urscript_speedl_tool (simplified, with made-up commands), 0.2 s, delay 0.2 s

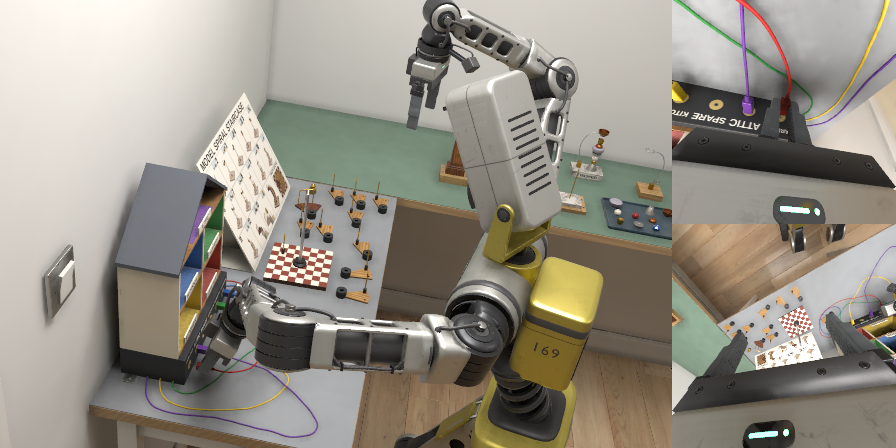R 260 669 1494, 0 100 0, -40 0 -92, 110. L -121 1102 1159, -41 91 6, -16 0 -99, 12. Base. Camera 1142, 7 54 84, 99 -12 0

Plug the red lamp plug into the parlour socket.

right: speedl(in_tool([0.000, 0.000, 0.000, 0.00, 0.00, 0.00]), a=5)
right: rq_move(0)
left: speedl(in_tool([-0.042, -0.001, 0.021, 0.00, 0.00, 0.00]), a=5)
left: rq_move(255)
set_base([0.000, 0.000, 0.00])
